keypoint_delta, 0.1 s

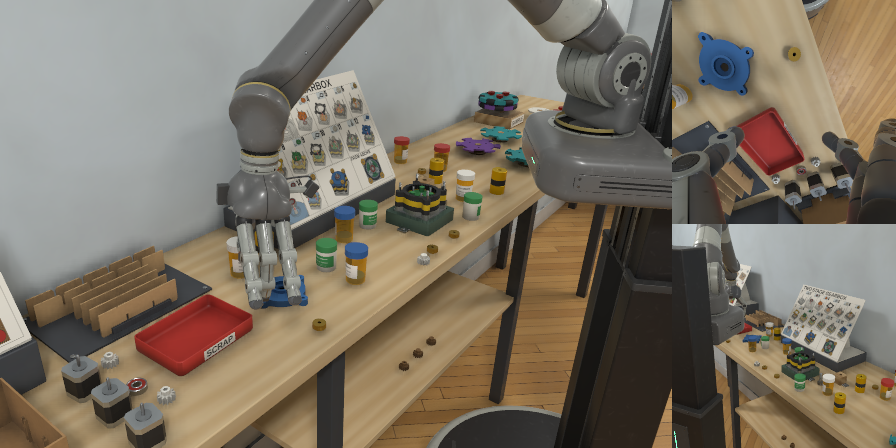R -128 513 875, -7 99 -7, 36 -4 -93, 106, tips 0 -66 176, 30 122 159, 0 63 179, -30 124 158. Base. Camera 647, 1 44 90, 100 -1 0

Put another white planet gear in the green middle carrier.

R465500450484499494509502505t500500499i500503497m500500500r500501499 B500500500
